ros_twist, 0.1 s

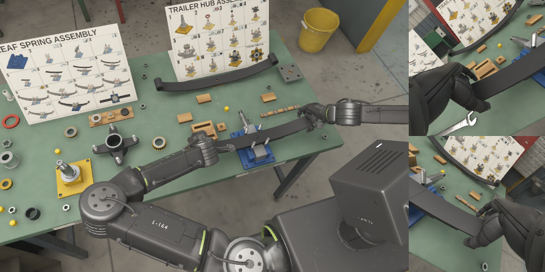R 453 -208 102, -3 14 -99, 100 0 -3, 37, tips 12 5 104, 13 74 105, 6 36 62, -8 34 55, -18 33 50. L 453 164 104, -2 -14 -99, -100 0 2, 37, tips 13 -5 105, 13 -73 105, 6 -36 62, -8 -34 56, -18 -33 50. Base. Camera 41 324 988, 45 -17 -88, -30 -95 3

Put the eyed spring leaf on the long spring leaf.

right_twist: {linear: {x: -0.005, y: 0.000, z: 0.113}, angular: {x: 0.00, y: 0.00, z: 0.00}}
right_gripper: {position: 0.037}
right_thumb: {thumb_x: 0.000, thumb_y: 0.000, thumb_z: 0.000}
right_index: {index_x: 0.000, index_y: 0.000, index_z: 0.000}
right_middle: {middle_x: 0.000, middle_y: 0.000, middle_z: 0.000}
right_ring: {ring_x: 0.000, ring_y: 0.000, ring_z: 0.000}
right_little: {little_x: 0.000, little_y: 0.000, little_z: 0.000}
left_twist: {linear: {x: 0.000, y: -0.001, z: 0.117}, angular: {x: 0.00, y: 0.00, z: 0.00}}
left_gripper: {position: 0.038}
left_thumb: {thumb_x: 0.000, thumb_y: 0.000, thumb_z: 0.000}
left_index: {index_x: 0.000, index_y: 0.000, index_z: 0.000}
left_middle: {middle_x: 0.000, middle_y: 0.000, middle_z: 0.000}
left_ring: {ring_x: 0.000, ring_y: 0.000, ring_z: 0.000}
left_little: {little_x: 0.000, little_y: 0.000, little_z: 0.000}
cmd_vel: {linear: {x: 0.000, y: 0.000}, angular: {z: 0.00}}
